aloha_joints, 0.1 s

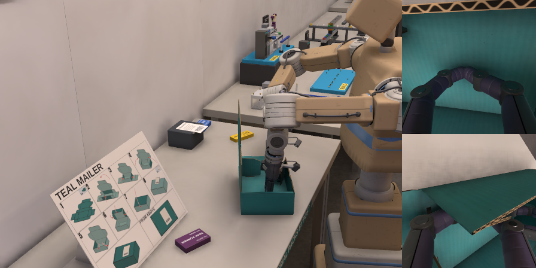R joints 75 36 -106 108 -34 0 57, 315 -66 824, -6 63 -77, -7 77 64, 0, tips 0 -7 146, 0 7 146. L joints 91 3 -116 98 -55 -10 97, 352 38 816, 11 -18 -98, -8 98 -18, 0, tips 0 0 143, 0 -10 145. Torso joints 502. Base. Camera 353 1469 1662, 14 -91 -40, -99 -14 -3
[1.589, 0.060, -2.016, 1.704, -0.956, -0.182, 1.700, 0.00, 0.000, 0.000, 0.143, 0.000, -0.010, 0.145, 1.305, 0.636, -1.846, 1.877, -0.597, -0.007, 1.002, 0.00, 0.000, -0.007, 0.146, 0.000, 0.007, 0.146, 0.502, 0.000, 0.000, 0.000]

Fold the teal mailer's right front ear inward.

[1.571, 0.049, -2.032, 1.680, -0.951, -0.192, 1.690, 0.00, 0.000, -0.017, 0.132, 0.000, 0.025, 0.124, 1.417, 0.633, -1.867, 1.803, -0.689, 0.084, 0.911, 0.12, 0.000, -0.018, 0.146, 0.000, 0.018, 0.146, 0.502, 0.000, 0.000, 0.000]
